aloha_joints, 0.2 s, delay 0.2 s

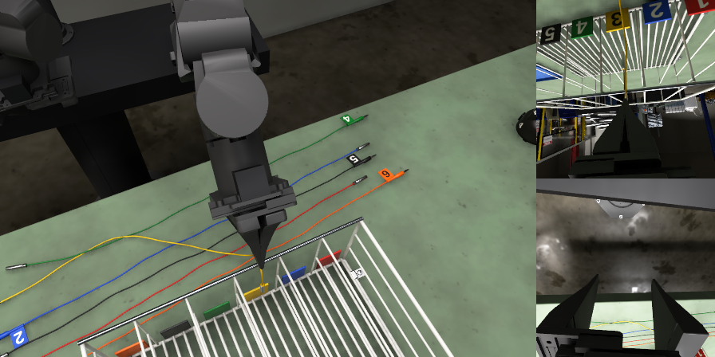R joints 50 23 81 72 89 50, 268 1 108, 4 6 -100, 1 100 6, 75. L joints 9 42 53 33 95 4, 664 217 157, 78 -4 -62, 5 100 0, 0. Camera 836 151 607, -50 22 -84, 37 93 2
[0.156, 0.737, 0.924, 0.585, 1.655, 0.068, 0.00, 0.868, 0.398, 1.411, 1.261, 1.558, 0.879, 1.00]

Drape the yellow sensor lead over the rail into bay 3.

[0.156, 0.736, 0.926, 0.596, 1.655, 0.068, 0.40, 0.868, 0.398, 1.411, 1.261, 1.558, 0.879, 1.00]
